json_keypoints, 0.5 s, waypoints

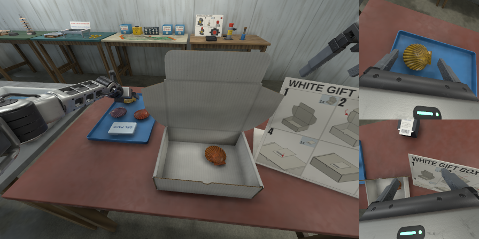R 448 -330 318, 47 4 -88, 8 -100 0, 110. L 730 329 40, 71 2 -70, 3 -100 0, 102. Base. Head 3 42. Camera 123 5 441, 74 4 -67, 6 -100 0
{"right": {"points": [391.8, -334.5, 424.4, 442.8, -265.0, 318.5, 453.1, -394.6, 318.3]}, "left": {"points": [645.0, 326.4, 124.7, 731.9, 268.3, 40.0, 728.4, 389.9, 40.4]}, "base": [0.0, 0.0, 0.000], "head": [0.059, 0.738]}

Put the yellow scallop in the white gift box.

{"right": {"points": [391.9, -334.6, 424.3, 442.8, -265.1, 318.5, 453.2, -394.7, 318.2]}, "left": {"points": [661.4, 326.2, 106.2, 748.7, 268.7, 21.5, 744.1, 390.3, 21.7]}}
